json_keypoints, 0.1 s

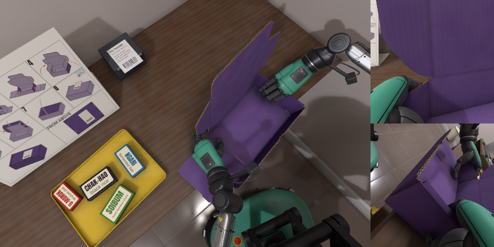R 564 -146 783, 27 12 -96, -38 92 1, 4, tips 17 53 119, 21 71 125, 4 72 124, -13 72 121, -28 88 110. L 508 113 778, 47 -48 -74, -87 -42 -28, 31, tips 19 -28 123, 21 -75 126, 4 -74 125, -11 -77 122, -26 -70 109. Base. Camera 381 244 1449, 29 -9 -95, -40 -92 -3
{"right": {"points": [531.8, -159.5, 897.3, 568.6, -156.5, 782.5, 559.5, -134.5, 782.6], "thumb": [16.5, 52.7, 119.3], "index": [20.9, 70.8, 124.7], "middle": [4.4, 72.2, 123.9], "ring": [-12.6, 72.3, 120.9], "little": [-27.7, 88.0, 109.6]}, "left": {"points": [451.9, 170.6, 867.8, 485.5, 102.5, 771.3, 530.1, 123.9, 785.5], "thumb": [19.2, -27.9, 122.5], "index": [21.0, -75.3, 126.0], "middle": [3.8, -73.5, 125.5], "ring": [-11.3, -76.8, 122.2], "little": [-26.2, -70.3, 108.9]}, "base": [0.0, 0.0, 0.000]}

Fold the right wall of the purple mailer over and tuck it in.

{"right": {"points": [513.0, -163.0, 888.3, 567.3, -153.0, 781.3, 560.2, -134.3, 781.2], "thumb": [18.7, 75.6, 105.2], "index": [20.3, 55.9, 120.6], "middle": [4.6, 68.8, 122.5], "ring": [-12.4, 68.5, 120.0], "little": [-27.8, 88.0, 109.8]}, "left": {"points": [451.4, 170.0, 855.4, 481.2, 100.7, 757.7, 530.8, 125.3, 772.2], "thumb": [15.5, -20.7, 124.1], "index": [21.3, -72.2, 125.7], "middle": [3.7, -73.4, 125.5], "ring": [-12.5, -68.0, 121.1], "little": [-27.5, -69.6, 109.0]}, "base": [0.1, 0.1, 0.000]}
